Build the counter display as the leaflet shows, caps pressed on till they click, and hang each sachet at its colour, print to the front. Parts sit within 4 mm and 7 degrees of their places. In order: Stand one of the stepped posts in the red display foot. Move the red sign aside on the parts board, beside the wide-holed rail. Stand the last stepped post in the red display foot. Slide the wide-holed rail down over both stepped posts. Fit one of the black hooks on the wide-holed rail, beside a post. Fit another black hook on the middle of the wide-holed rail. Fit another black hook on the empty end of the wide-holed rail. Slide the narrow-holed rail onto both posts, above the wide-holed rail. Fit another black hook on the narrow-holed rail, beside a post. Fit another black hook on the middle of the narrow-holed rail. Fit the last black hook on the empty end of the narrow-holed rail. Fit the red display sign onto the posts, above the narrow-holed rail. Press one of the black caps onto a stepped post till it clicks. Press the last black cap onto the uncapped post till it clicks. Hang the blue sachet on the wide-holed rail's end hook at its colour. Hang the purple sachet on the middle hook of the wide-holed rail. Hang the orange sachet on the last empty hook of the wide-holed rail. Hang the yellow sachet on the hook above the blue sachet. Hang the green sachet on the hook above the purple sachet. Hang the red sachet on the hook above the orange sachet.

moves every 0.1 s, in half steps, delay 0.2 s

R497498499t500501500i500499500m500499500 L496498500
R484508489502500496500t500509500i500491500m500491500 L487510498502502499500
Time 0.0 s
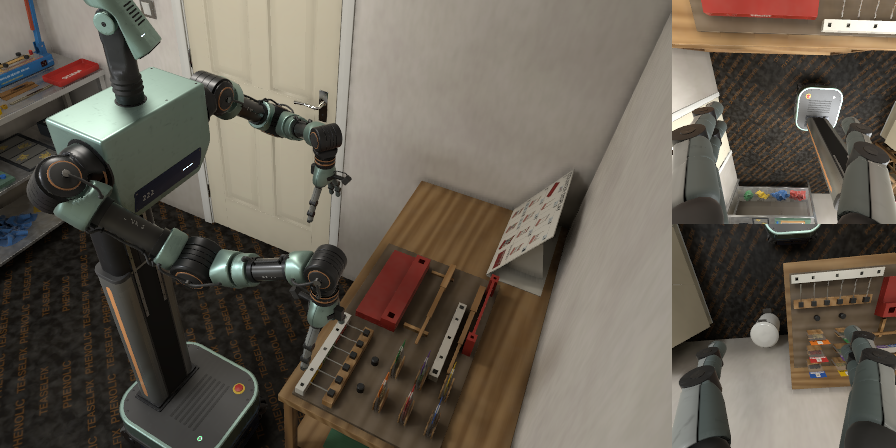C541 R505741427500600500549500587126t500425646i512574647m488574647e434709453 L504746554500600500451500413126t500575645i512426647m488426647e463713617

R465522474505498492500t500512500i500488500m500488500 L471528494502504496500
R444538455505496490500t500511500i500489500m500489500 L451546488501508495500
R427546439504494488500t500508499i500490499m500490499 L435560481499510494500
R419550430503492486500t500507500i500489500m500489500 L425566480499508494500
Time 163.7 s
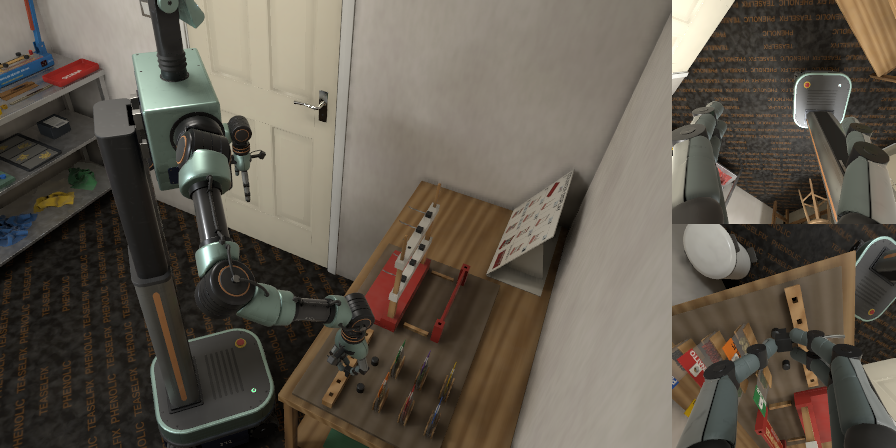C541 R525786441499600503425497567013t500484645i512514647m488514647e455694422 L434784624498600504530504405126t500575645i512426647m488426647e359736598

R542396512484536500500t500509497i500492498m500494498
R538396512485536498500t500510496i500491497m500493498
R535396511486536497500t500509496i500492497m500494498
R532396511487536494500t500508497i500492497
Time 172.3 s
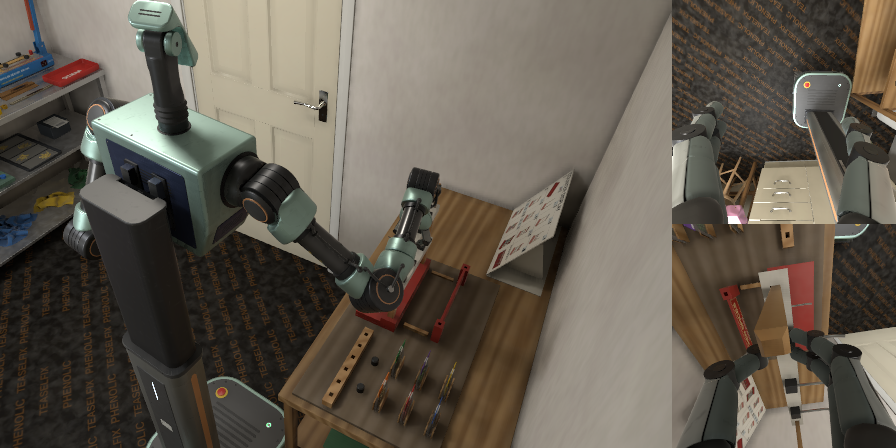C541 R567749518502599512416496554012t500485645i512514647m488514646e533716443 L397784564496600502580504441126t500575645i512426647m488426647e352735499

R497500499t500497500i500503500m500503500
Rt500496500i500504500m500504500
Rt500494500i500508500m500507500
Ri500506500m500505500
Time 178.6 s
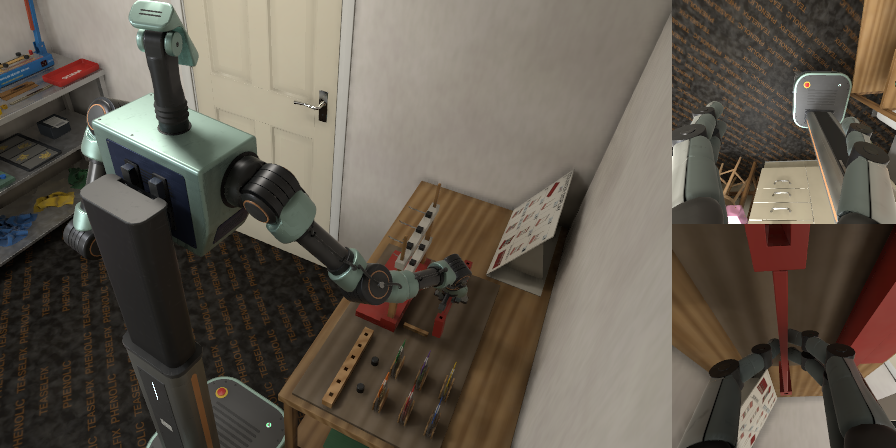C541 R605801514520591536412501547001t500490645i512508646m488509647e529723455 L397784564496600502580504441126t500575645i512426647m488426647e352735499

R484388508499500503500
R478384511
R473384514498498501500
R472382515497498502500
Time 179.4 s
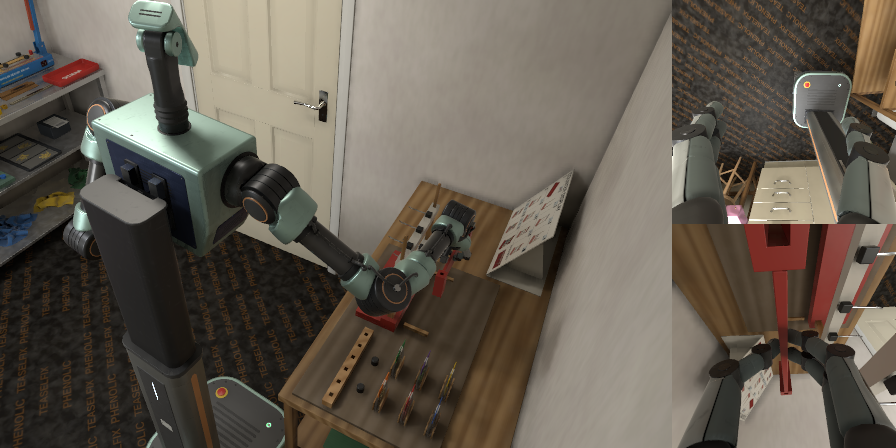C541 R598757518518592534411501546001t500490645i512508646m488509647e536711437 L397784564496600502580504441126t500575645i512426647m488426647e352735499

R464386510498500497500
R461388510498502497500
R455392511501504497500
R450392514
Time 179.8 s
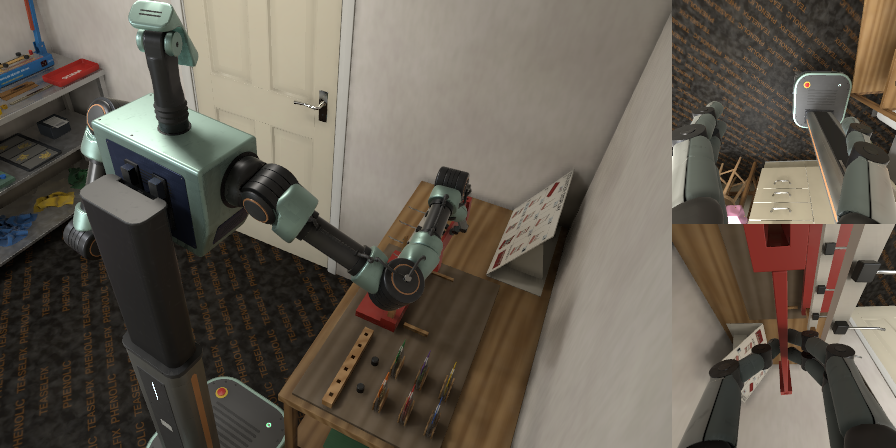C541 R591734520521593531412504547001t500490645i512508646m488508647e541701434 L397784564496600502580504441126t500575645i512426647m488426647e352735499

R442400517504502500500
R435408521507502503500
R438430521507500503500
R444456520507498503500
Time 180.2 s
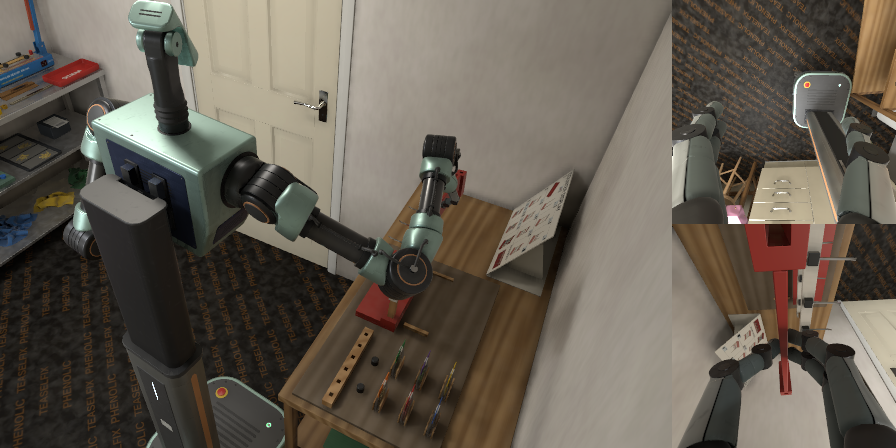C541 R581713523522592532413504549001t500490645i512508646m488509647e545695436 L397784564496600502580504441126t500575645i512426647m488426647e352735499

R461484512505498504500
R482502504
R495508499
R499506498
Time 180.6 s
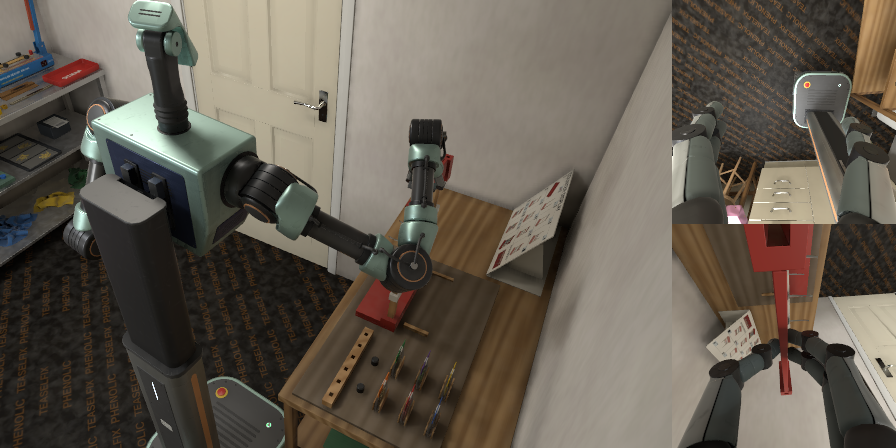C541 R571706527519591536412500548001t500490645i512508646m488509647e546696441 L397784564496600502580504441126t500575645i512426647m488426647e352735499

R497502499
hold
hold
hold
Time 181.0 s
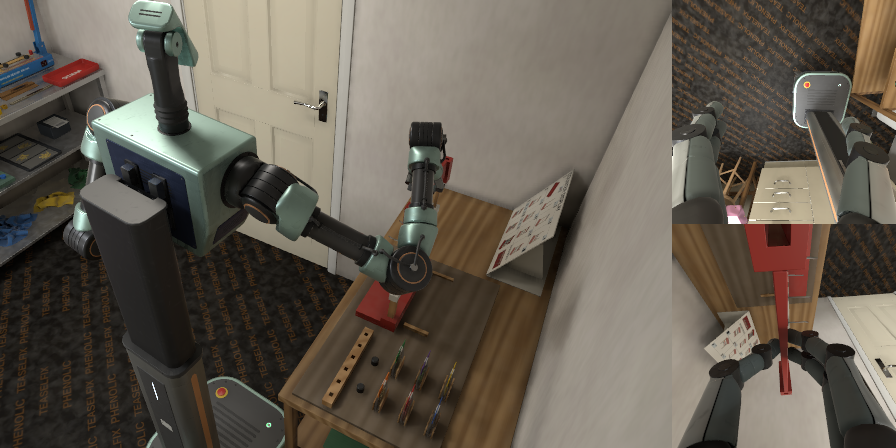C541 R572708527519591536412499548001t500490645i512508646m488509647e546696440 L397784564496600502580504441126t500575645i512426647m488426647e352735499

hold
R496516498507496503500
R495530496512494504500
R494528494509496504500
R495516496505498501500
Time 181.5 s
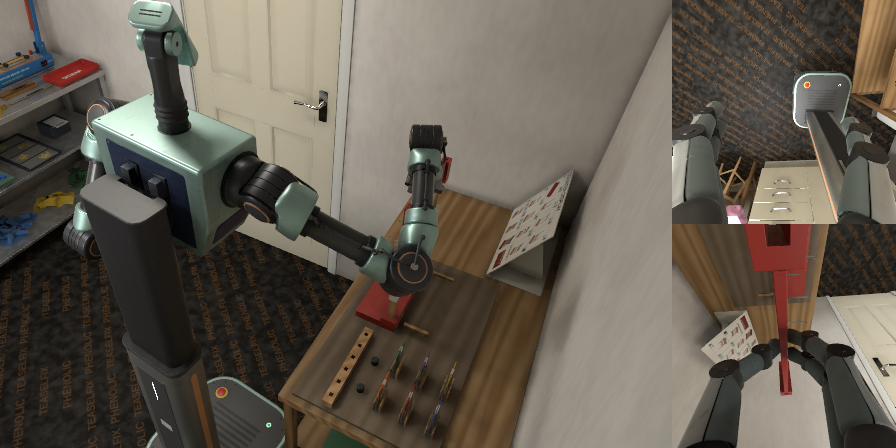C541 R571710527517591538412497547001t500490645i512508646m488509647e546694437 L397784564496600502580504441126t500575645i512426647m488426647e352735499

R496514500
R497514502
R497510502
hold
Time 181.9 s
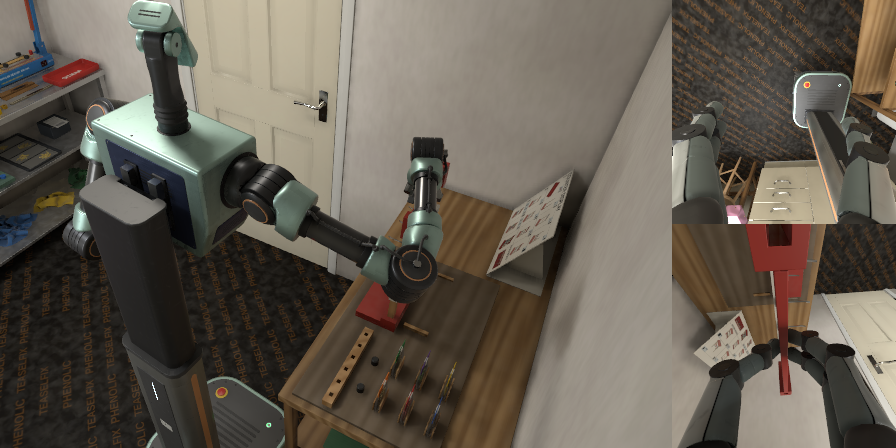C541 R571715526516590541411495546001t500490645i512508646m488509647e546686428 L397784564496600502580504441126t500575645i512426647m488426647e352735499

hold
hold
hold
R496514500
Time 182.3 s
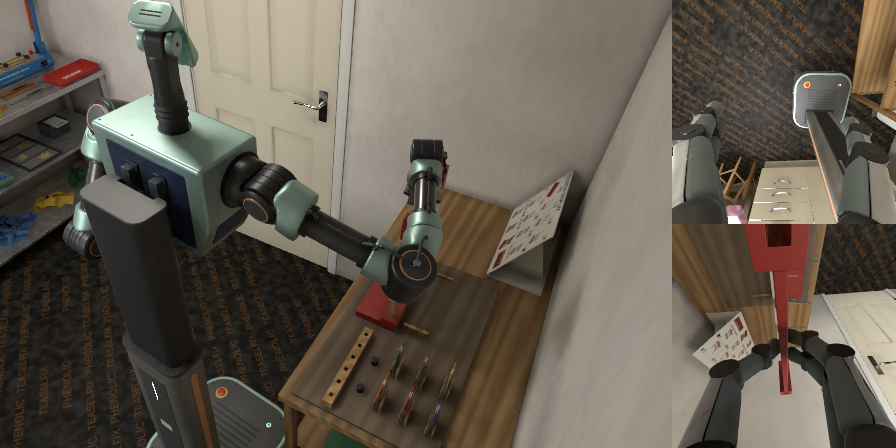C541 R571716527516590542411495546001t500490645i512508646m488509647e545686428 L397784564496600502580504441126t500575645i512426647m488426647e352735499

R496532500
R496550500
R497558499
R497562499
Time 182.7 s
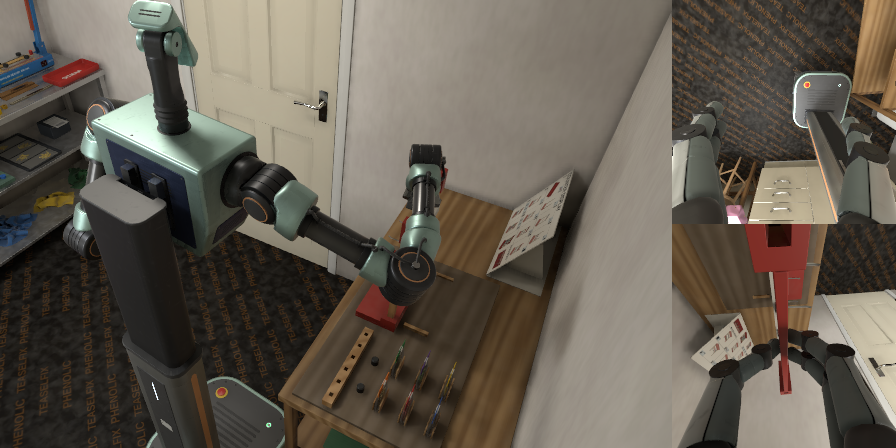C541 R571721527516590541411495546001t500490645i512508646m488509647e545687427 L397784564496600502580504441126t500575645i512426647m488426647e352735499

R497560499
R497542499
R497524499
R497510499
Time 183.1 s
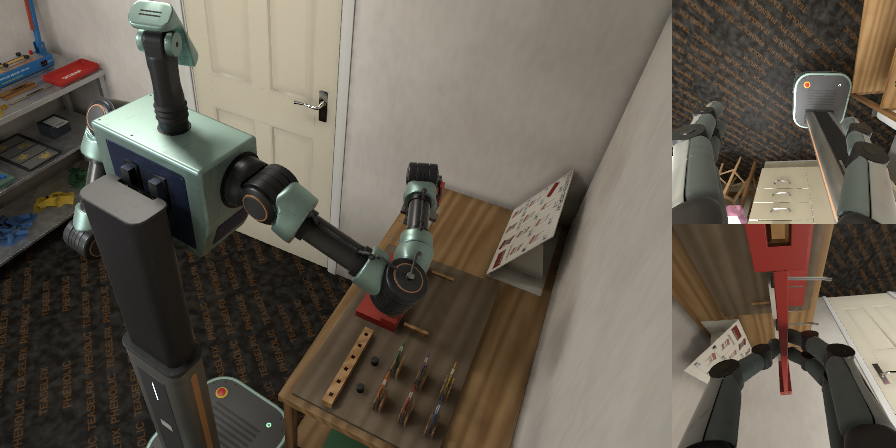C541 R571734527516590542411494546001t500490645i512508646m488509647e542695427 L397784564496600502580504441126t500575645i512426647m488426647e352735499

hold
R495496499
hold
hold
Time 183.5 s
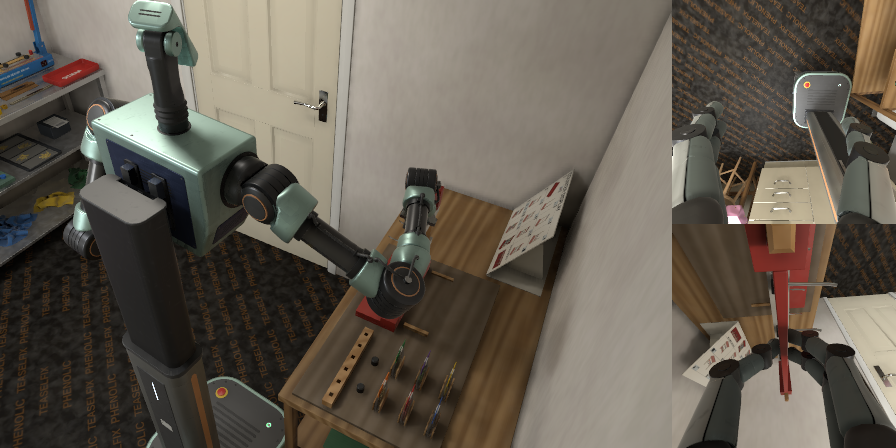C541 R571736527516590541411495546001t500490645i512508646m488509647e540697427 L397784564496600502580504441126t500575645i512426647m488426647e352735499

R497498499t500520490i500483492m500482491
R497500499t500507497i500494498m500494498
Rt500499500i500501500m500501500
Rt500498500i500502500m500502500
Rt500497500i500503500m500503500
Rt500496500i500504500m500504500
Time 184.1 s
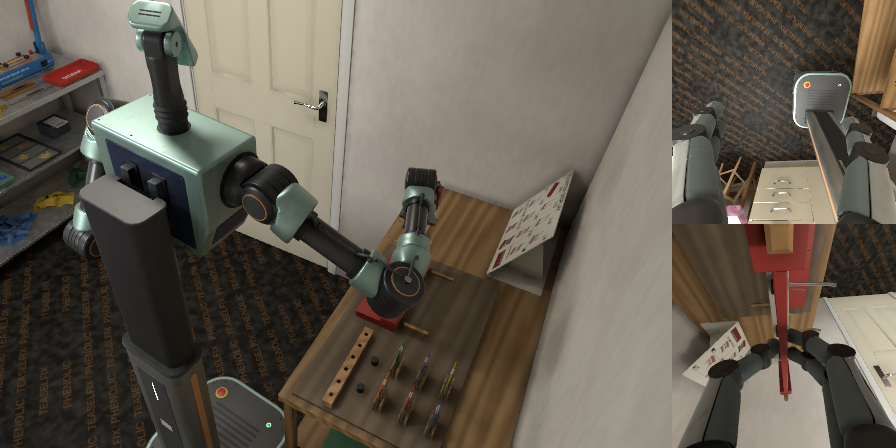C541 R571736527516590542411495545005t500488645i512510647m488510647e540697427 L397784564496600502580504441126t500575645i512426647m488426647e352735499

Rt500494500i500507500m500506500
Rt500496500i500505500
Rt500498500
R497484499t500494500i500507500m500507500
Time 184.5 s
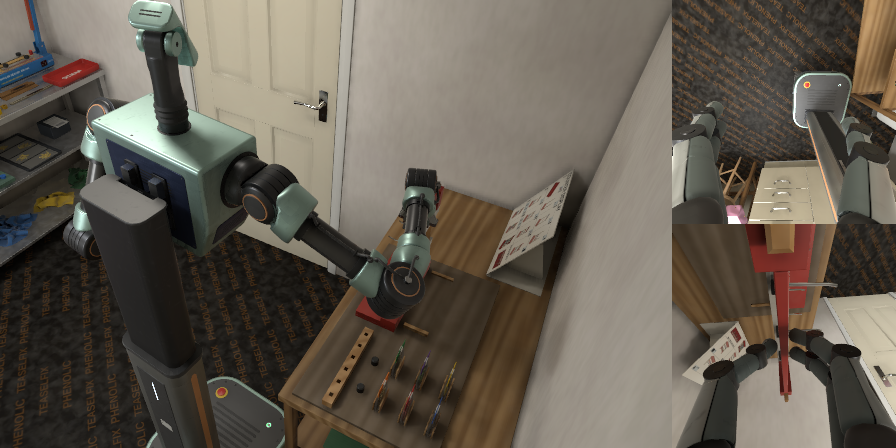C541 R571737527516590542411495546014t500483645i512515647m488514647e540697427 L397784564496600502580504441126t500575645i512426647m488426647e352735499

R497464499t500490500i500511500m500511500
R502446496498502501500
R510438489496504500500
R526450477492512502500
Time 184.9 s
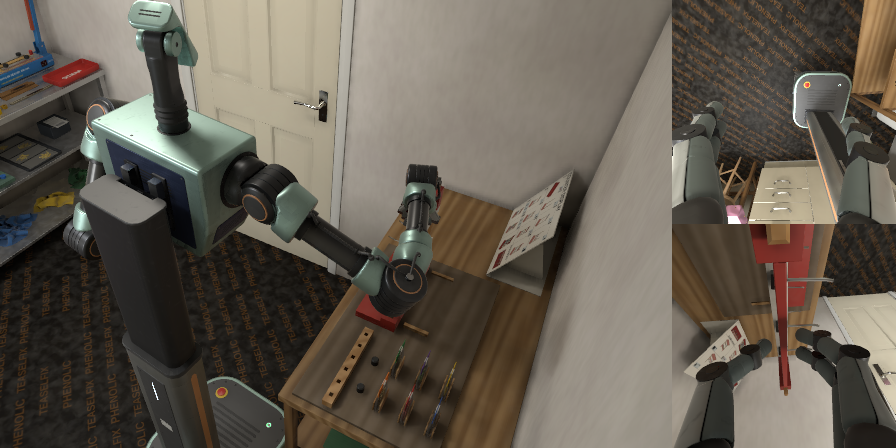C541 R571732527516590541411495546030t500476645i512523647m488523647e541695427 L397784564496600502580504441126t500575645i512426647m488426647e352735499

R543476459488524503500
R552502447484532505500
R547522446485534507500
R536536448487534510500
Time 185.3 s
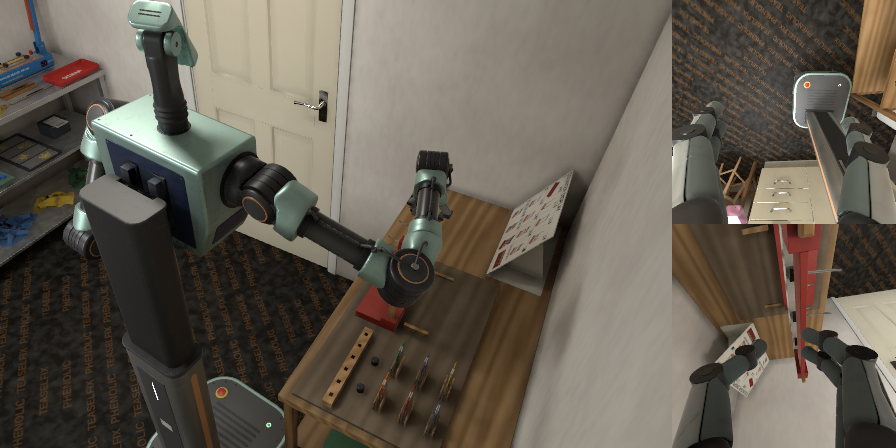C541 R578725521518592533417496556038t500472645i512527647m488527647e544688427 L397784564496600502580504441126t500575645i512426647m488426647e352735499

R526550447487534510500
R513560445486534511500
R502568442484532512500
R491574440483530510500
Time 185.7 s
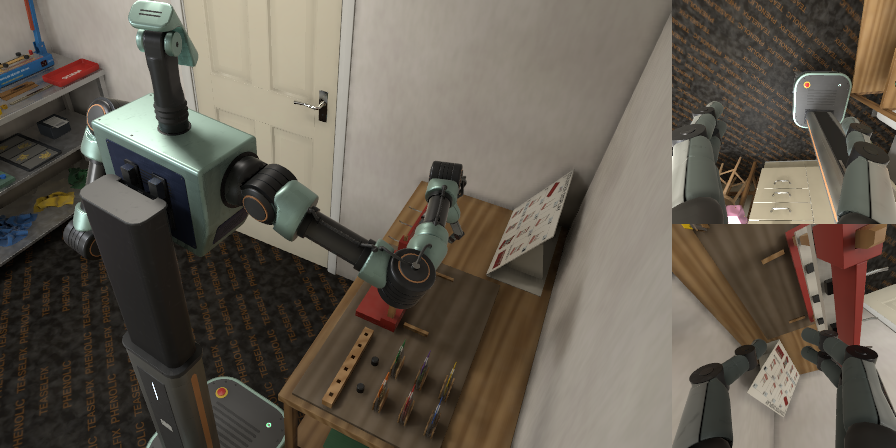C541 R586734509518596520434497575038t500472645i512527647m488527647e544687426 L397784564496600502580504441126t500575645i512426647m488426647e352735499

R480582437483526510500
R471582438485524509500
R462580439486520511500
R456578443487518510500
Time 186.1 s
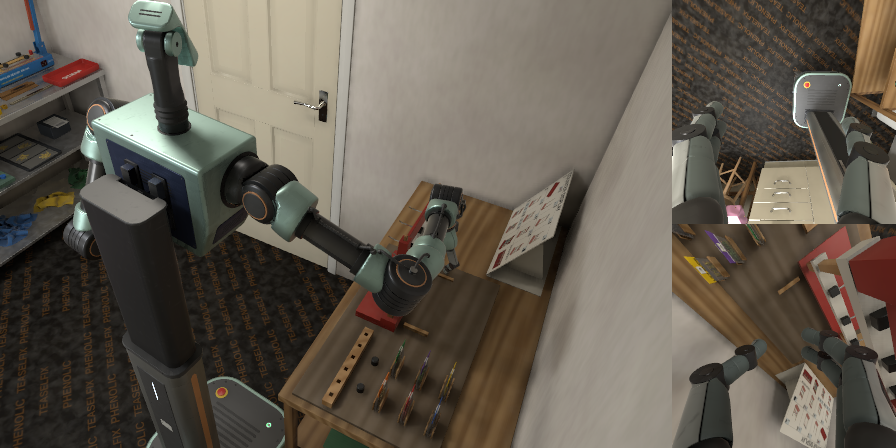C541 R584750497512599505451502587038t500472645i512527647m488527647e542689423 L397784564496600502580504441126t500575645i512426647m488426647e352735499

R449578447488518512500
R445576452491518512500
R440576455494518513500
R435578460498520513500
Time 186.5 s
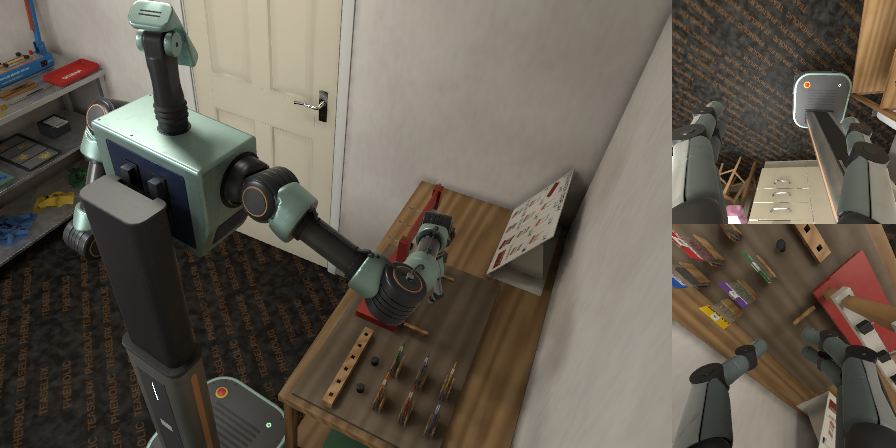C541 R575767485504600495463506593038t500472645i512527647m488527647e539690419 L397784564496600502580504441126t500575645i512426647m488426647e352735499

R434576465501520513500
R432576466502522515500
R432576469502522515500
R433578471504522514500
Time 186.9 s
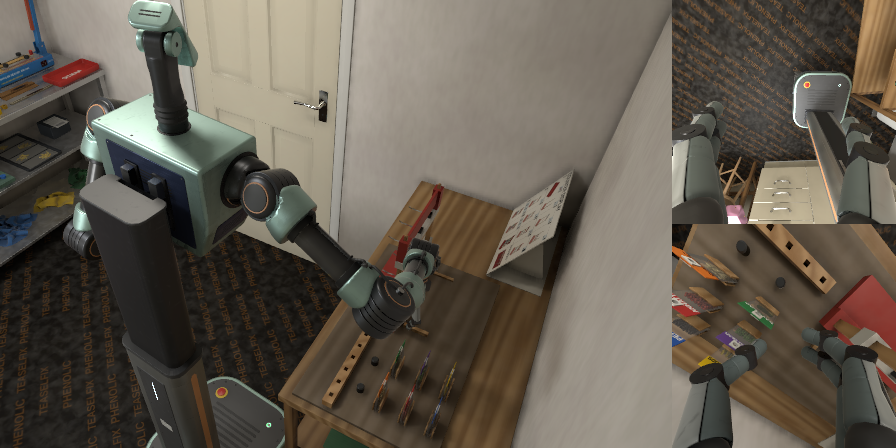C541 R562784477494600494476504597038t500472645i512527647m488527647e533696414 L397784564496600502580504441126t500575645i512426647m488426647e352735499

R439578474503522512500
R453570477501520509500
R468556487500514504500
R484540493501506502500
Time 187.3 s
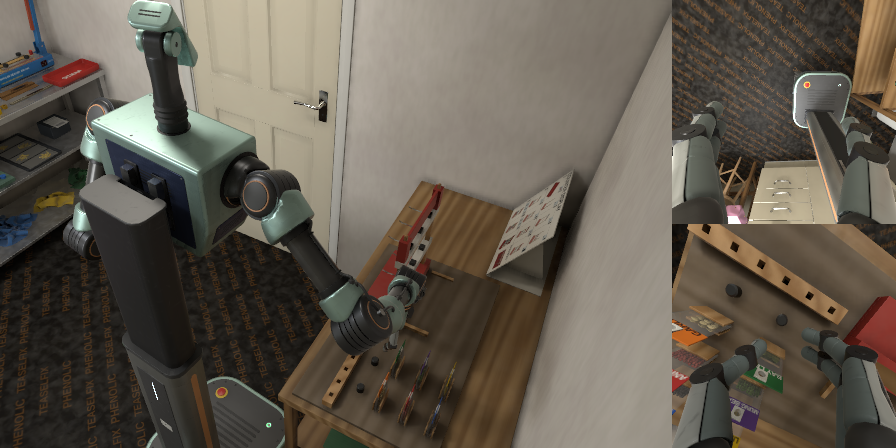C541 R549801471483599498491500600038t500472645i512527647m488527647e523706411 L397784564496600502580504441126t500575645i512426647m488426647e352735499

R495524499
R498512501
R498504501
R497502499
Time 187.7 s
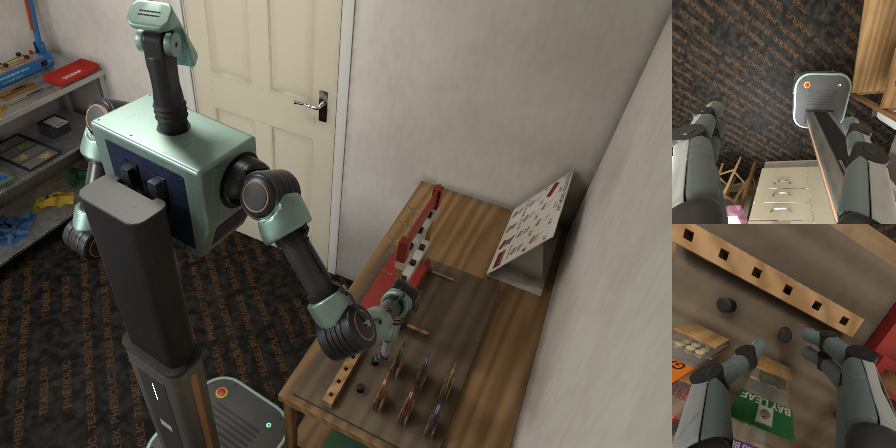C541 R546809469482598500496500600038t500472645i512527647m488527647e516713412 L397784564496600502580504441126t500575645i512426647m488426647e352735499

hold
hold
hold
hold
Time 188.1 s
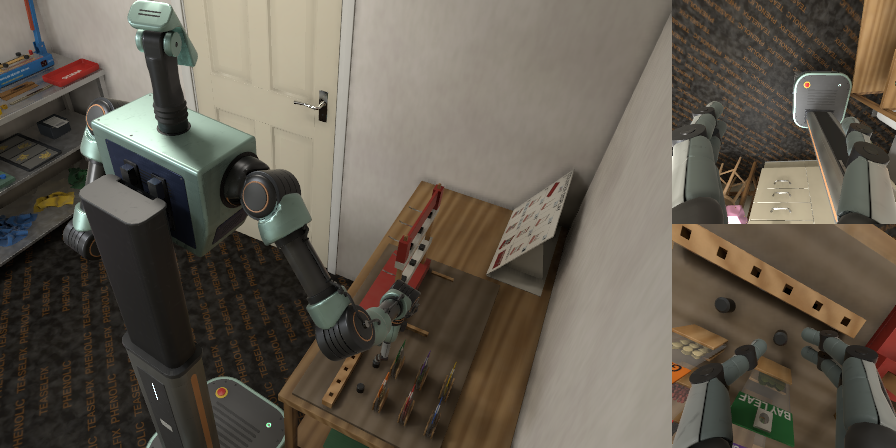C541 R546809469482598499496500600038t500472645i512527647m488527647e516714413 L397784564496600502580504441126t500575645i512426647m488426647e352735499

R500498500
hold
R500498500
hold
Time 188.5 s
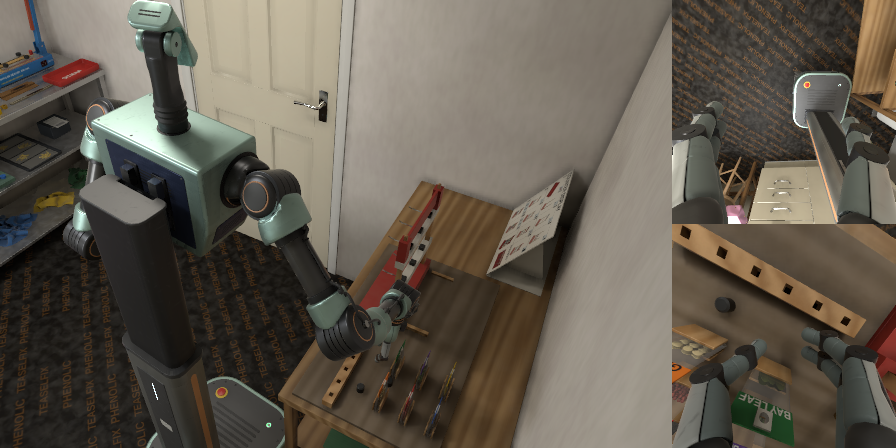C541 R546809469482598499496500600038t500472645i512527647m488527647e516714413 L397784564496600502580504441126t500575645i512426647m488426647e352735499

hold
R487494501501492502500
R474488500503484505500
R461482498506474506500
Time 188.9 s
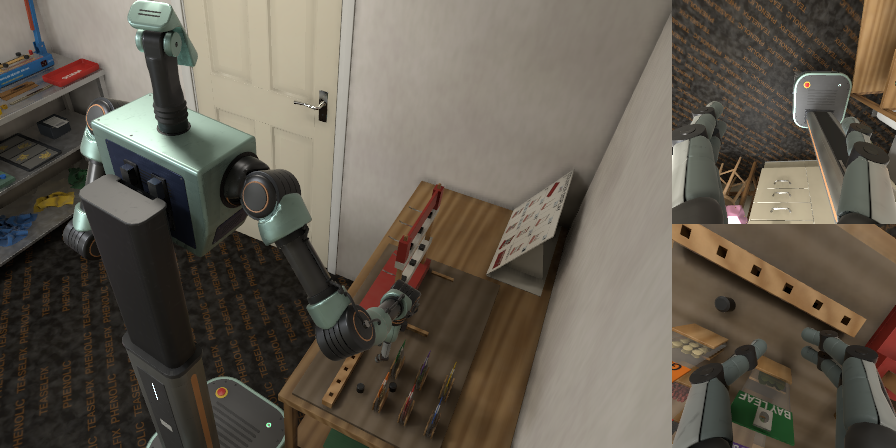C541 R546809469482598499495500600038t500472645i512527647m488527647e516714413 L397784564496600502580504441126t500575645i512426647m488426647e352735499

R456480497509468506500
R456480497511466507500
R458480497511466507500
R464482499513466506500
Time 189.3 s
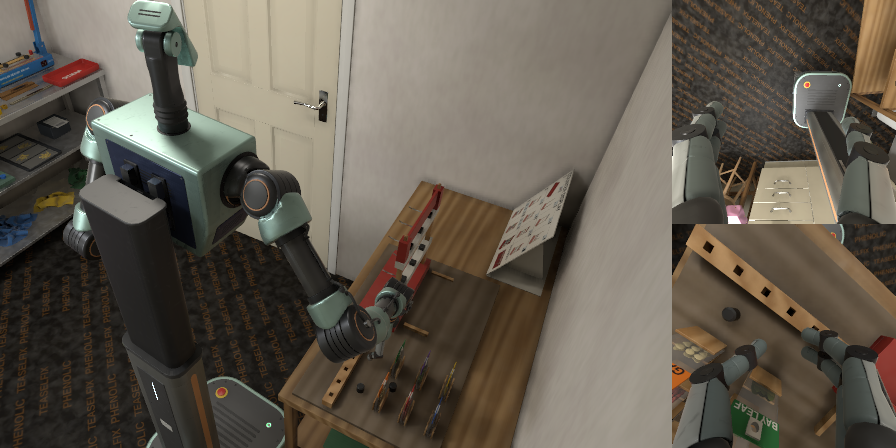C541 R538806469478597500476494597038t500472645i512527647m488527647e516711410 L397784564496600502580504441126t500575645i512426647m488426647e352735499

R468484498514466503500
R477486497514464501500
R486488497514466501500
R500492493514466496500
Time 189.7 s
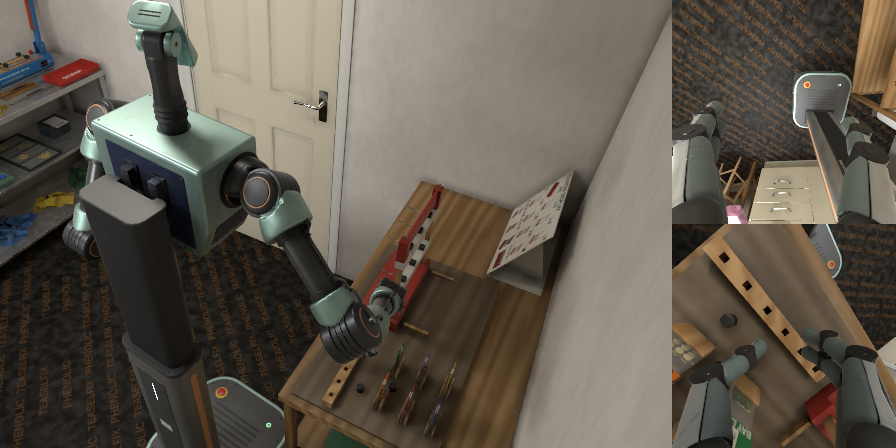C541 R531803469474597503453485587038t500472645i512527647m488527647e518705406 L397784564496600502580504441126t500575645i512426647m488426647e352735499

R513496487514466492500
R529502478512468488500
R544506468508468486500
R560508456503468482500
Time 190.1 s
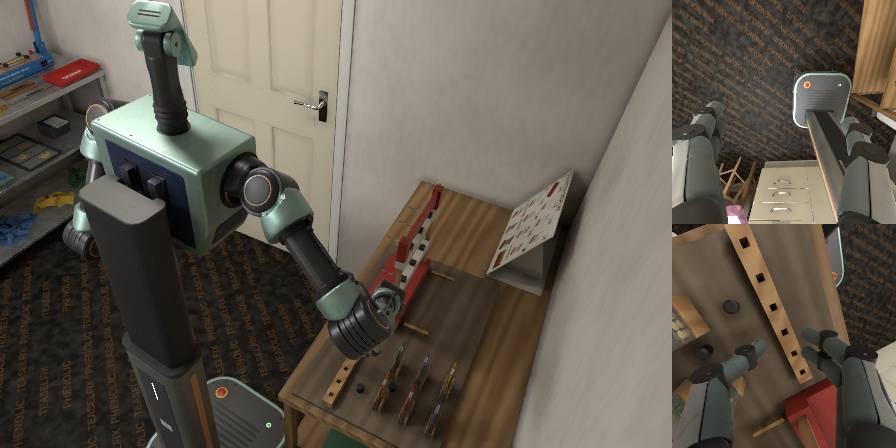C541 R532802467477597507433479571038t500472645i512527647m488527647e521698404 L397784564496600502580504441126t500575645i512426647m488426647e352735499

R572510449499470479500
R578514443495474477500
R574514445493480481500
R557514456493488485500
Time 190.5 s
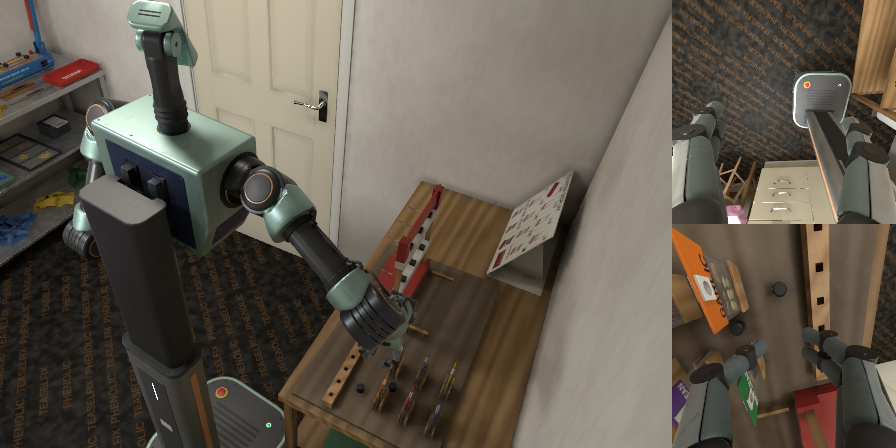C541 R546804457488599504417488554038t500472645i512527647m488527647e527690405 L397784564496600502580504441126t500575645i512426647m488426647e352735499

R539514472495494489500
R517514485
R504512495
R498508501
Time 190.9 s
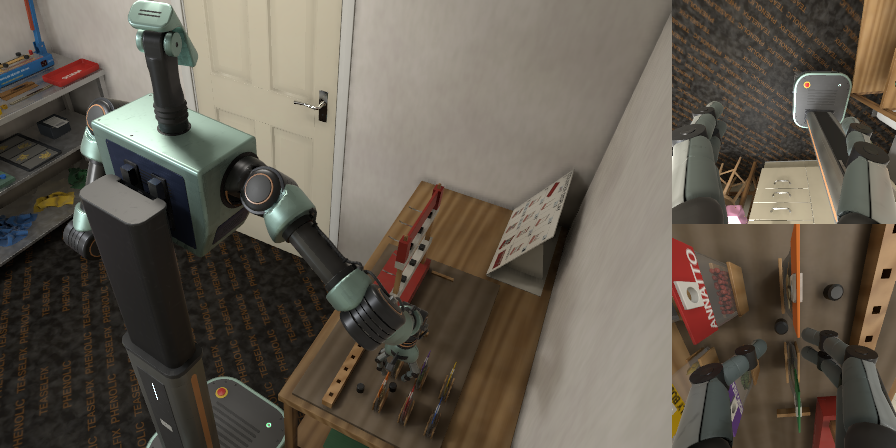C541 R558808449498600500412498547038t500472645i512527647m488527647e527691405 L397784564496600502580504441126t500575645i512426647m488426647e352735499

hold
R498500501
hold
hold
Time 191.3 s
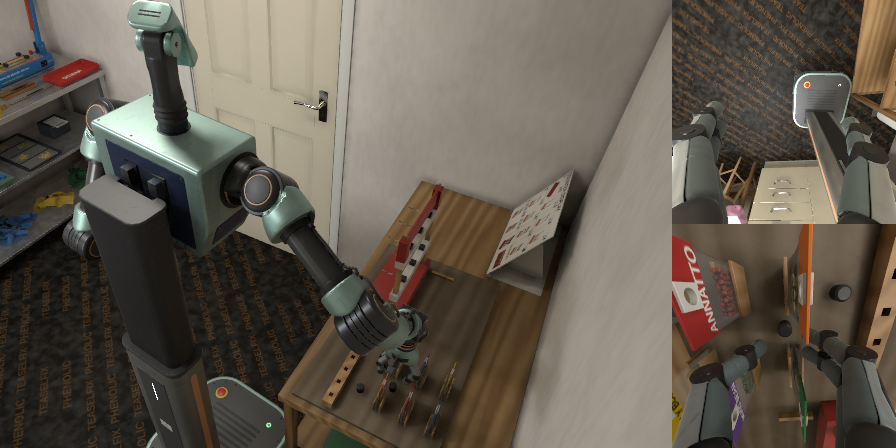C541 R558809449498600500412498547038t500472645i512527647m488527647e524695404 L397784564496600502580504441126t500575645i512426647m488426647e352735499

hold
R497522499501498497500
R497546499
R496552500
R497544502
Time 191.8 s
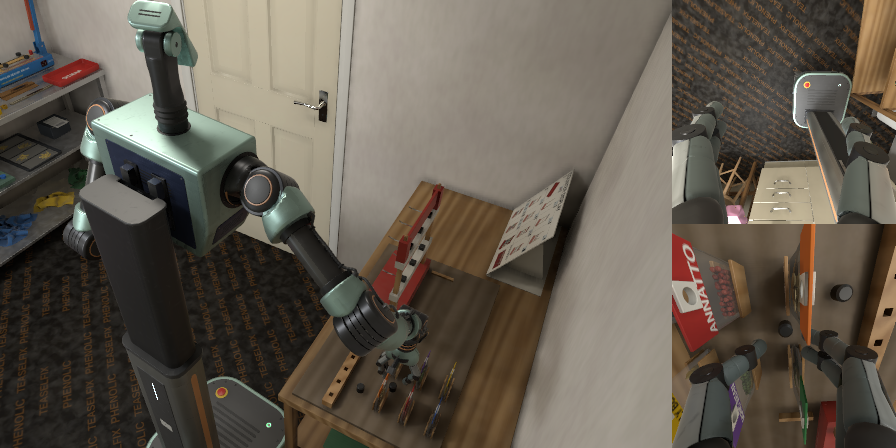C541 R558811449499600500412499547038t500472645i512527647m488527647e522697404 L397784564496600502580504441126t500575645i512426647m488426647e352735499

R497530502
R498518501
hold
R498500501
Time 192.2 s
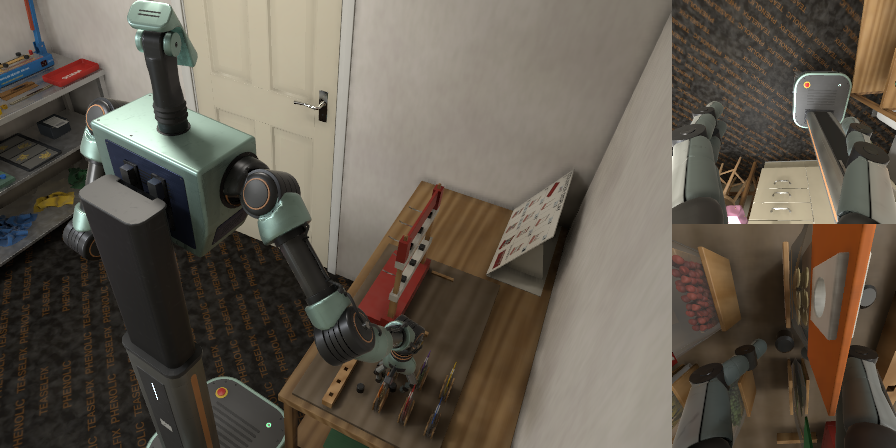C541 R557821449499600500411499546038t500472645i512527647m488527647e515710408 L397784564496600502580504441126t500575645i512426647m488426647e352735499

R498498501
hold
Rt500504500i500495500m500495500
Rt500505500m500494500
Ri500495500
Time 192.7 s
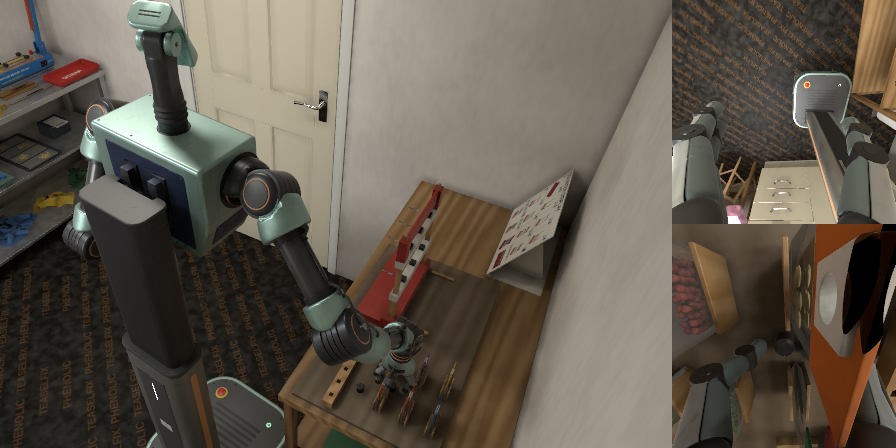C541 R557822449499600500411499546038t500472645i512527647m488527647e514711408 L397784564496600502580504441126t500575645i512426647m488426647e352735499

Rt500505500i500494500m500494500
Rt500505500i500495500m500494500
Rt500505500i500494500m500494500
Rt500505500i500494500m500494500
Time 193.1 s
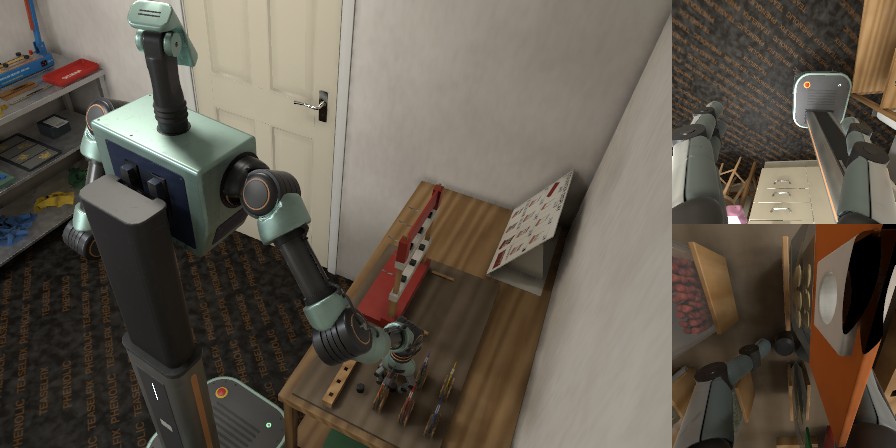C541 R557822449499600500411499546027t500477645i512522647m488521647e514711408 L397784564496600502580504441126t500575645i512426647m488426647e352735499

Rt500505500i500494500m500494500
Rt500505500i500494500m500494500
Rt500501499i500499499m500498499
Rt500505498i500495498m500495498
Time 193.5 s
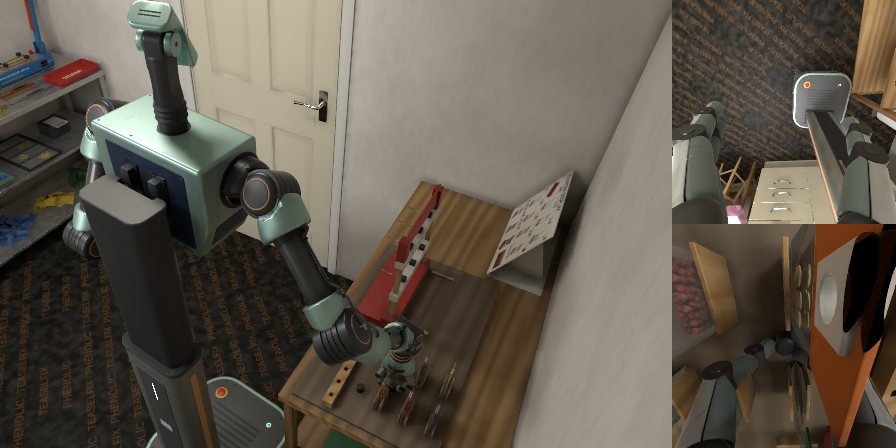C541 R557822449499600500411499546016t500482646i512516647m488515647e514711408 L397784564496600502580504441126t500575645i512426647m488426647e352735499

Rt500510495i500492496m500492496
R500494500t500514495i500490496m500490496
R500474500t500513495
R495452503
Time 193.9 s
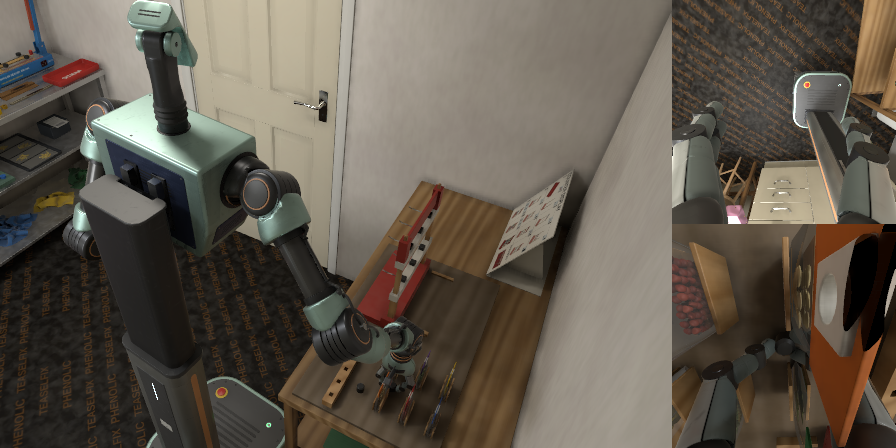C541 R557822449499600500411499546013t500483645i512514646m488513647e514711408 L397784564496600502580504441126t500575645i512426647m488426647e352735499

R472438515500498504500
R445432529499496510500
R420430549498494515500
R409434563497494518500
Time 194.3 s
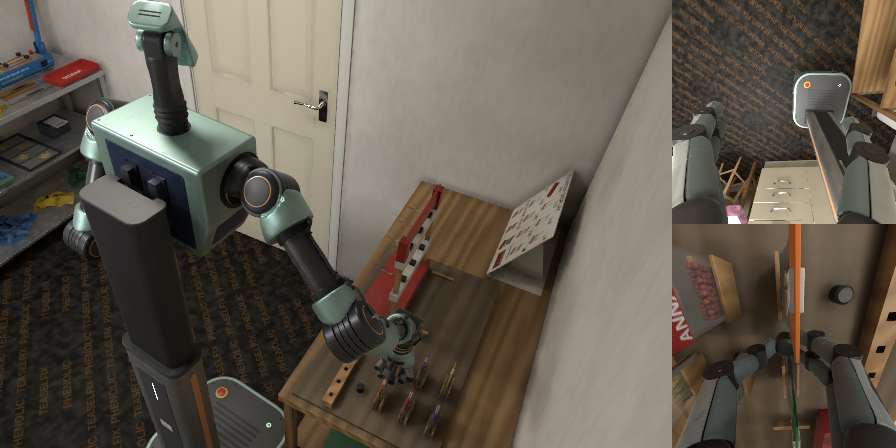C541 R554812451497600500411498546012t500484645i512514646m488513647e519702405 L397784564496600502580504441126t500575645i512426647m488426647e352735499

R409434577499498517500
R418436585504500514500
R430434599509506511500
R443436603513510506500
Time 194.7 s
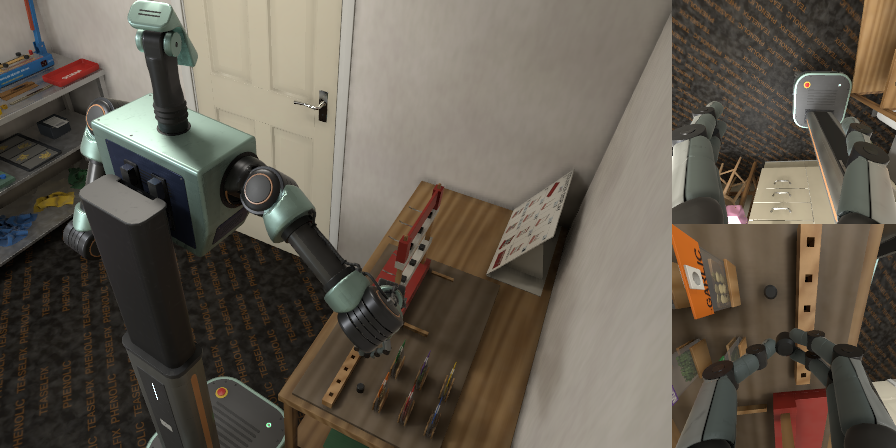C541 R536798464486599499411488543012t500484645i512514646m488513647e526692404 L397784564496600502580504441126t500575645i512426647m488426647e352735499

R459438609515514502500
R471436614519516500500
R484434615521520499500
R494432616521522496500
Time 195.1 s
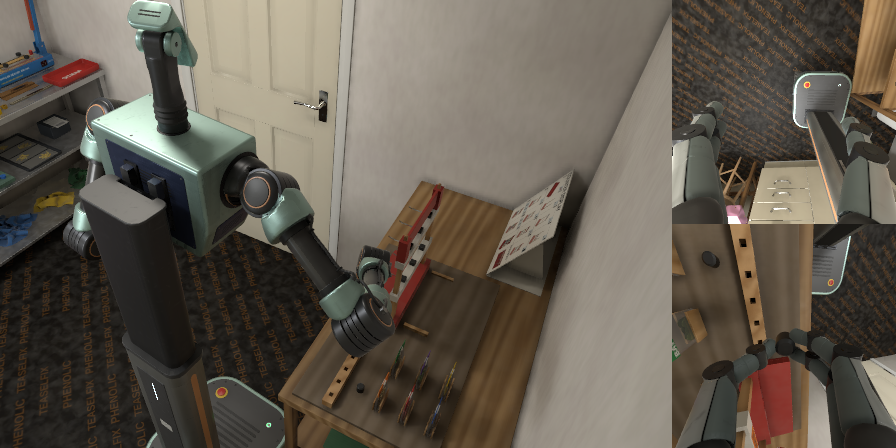C541 R526785486483598509415481548012t500484645i512514646m488513647e523700407 L397784564496600502580504441126t500575645i512426647m488426647e352735499

R505430616521526496500
R517428612523526495500
R527426605520528495500
R538422604520530495500
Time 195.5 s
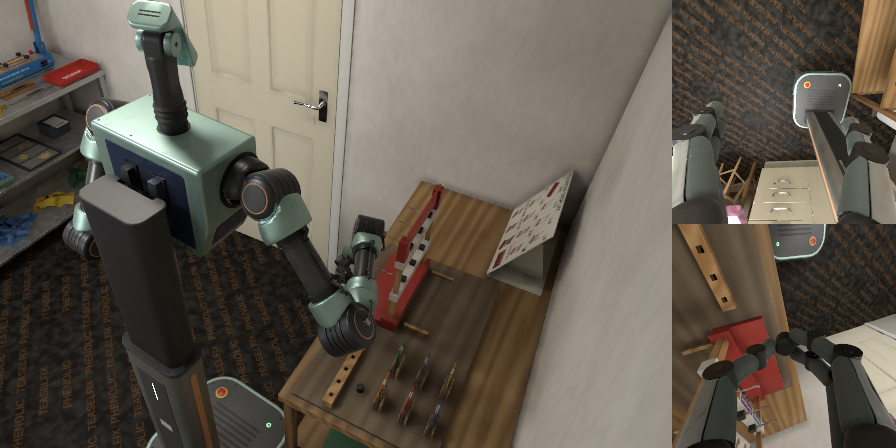C541 R526771511488596526423475559012t500484645i512514646m488513647e517716416 L396784564496600502580504441126t500575645i512426647m488426647e352735499

R546422598517532494500
R556422592516534495500
R563422583514536496500
R573422577511540495500
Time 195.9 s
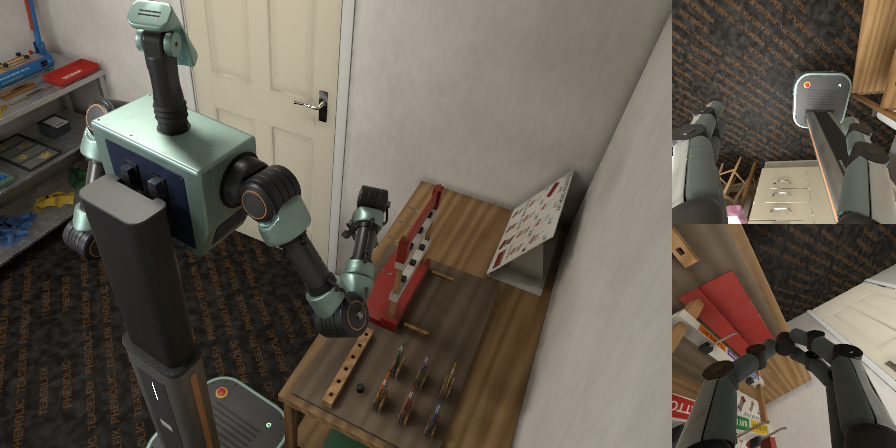C541 R535755532499592540436469570012t500484645i512514646m488513647e515729435 L396784564496600502580504441126t500575645i512426647m488426647e352735499

R582422572508542498500
R587424566504544500500
R596424561502548503500
R599428554500552504500
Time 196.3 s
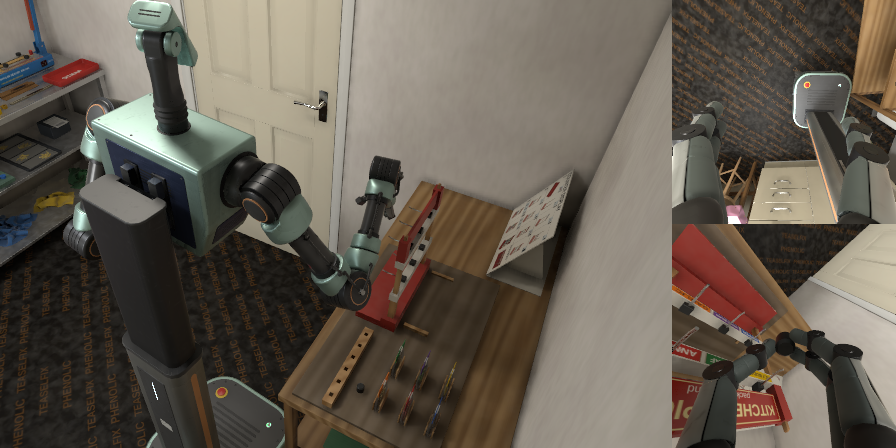C541 R551739548512589544458464583012t500484645i512514646m488513647e518732458 L396784564496600502580504441126t500575645i512426647m488426647e352735499

R604434547496554509500
R602440541493554511500
R596448535489552516500
R584458530487550517500
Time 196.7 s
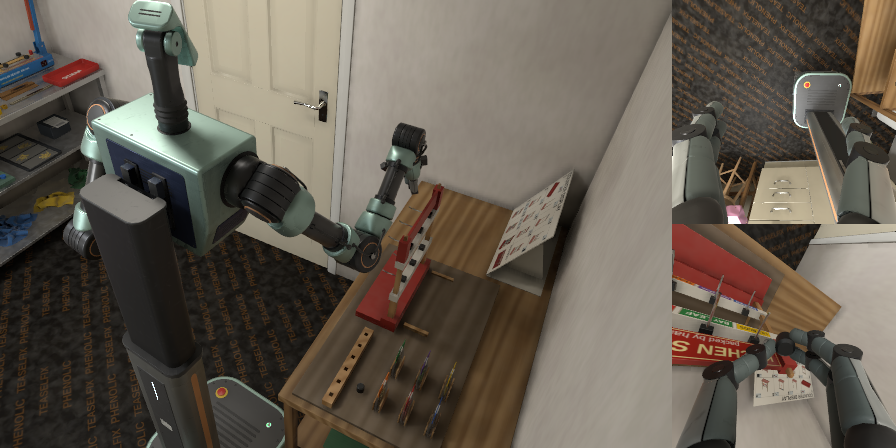C541 R572726559522591536493464593012t500484645i512514646m488513647e525723482 L397784564496600502580504441126t500575645i512426647m488426647e352735499

R566470523484542519500
R549478515481536519500
R531488509482530520500
R516494504480524521500
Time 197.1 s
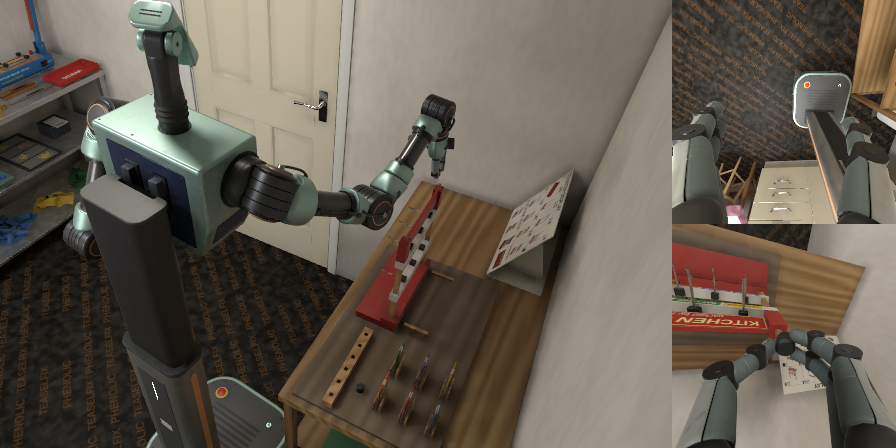C541 R589718565518597519528476593012t500484645i512514646m488513647e532704501 L397784564496600502580504441126t500575645i512426647m488426647e352735499

R503500498480518521500
R494504494485512518500
R491510494491508512500
R492514495
